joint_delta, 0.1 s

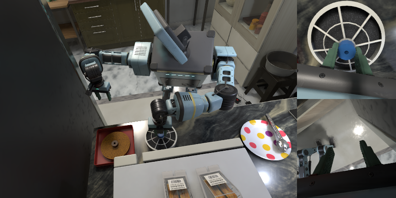R joints 18 95 38 122 106 -106 36, 369 -432 962, 0 0 -100, 1 -100 0, 56. L joints 135 -2 -91 69 101 -94 79, 533 -67 919, 0 1 -100, -13 99 1, 34. Torso joints 303. Base. Camera 964 18 1703, -63 -19 -75, -19 98 -8

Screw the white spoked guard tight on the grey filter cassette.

R500501500499501500500501 L486500519498483487201466 T499
